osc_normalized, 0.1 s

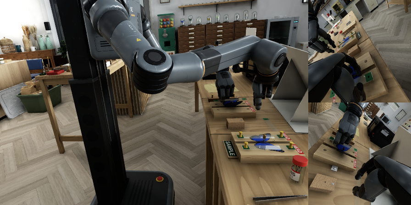R 584 -149 97, 1 0 -100, 33 94 0, 7, tips 17 29 123, 25 63 125, 6 44 74, -13 40 67. L 489 31 45, 1 1 -100, -17 98 1, 7, tips 16 -28 108, 25 -60 109, 6 -44 66, -13 -42 59. Base. Camera 323 -887 395, -16 92 -35, 99 13 -8

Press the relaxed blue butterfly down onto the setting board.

[0.000, 0.000, 0.000, 0.000, 0.000, 0.000, 0.84, 0.000, 0.000, 0.000, 0.000, 0.000, 0.000, 0.000, 0.000, 0.000, 0.000, 0.000, 0.000, 0.002, -0.003, -0.026, 0.000, 0.028, 0.007, 1.00, 0.000, 0.000, 0.000, 0.000, 0.000, 0.000, 0.000, 0.000, 0.000, 0.000, 0.000, 0.000, 0.000, 0.000, 0.000]
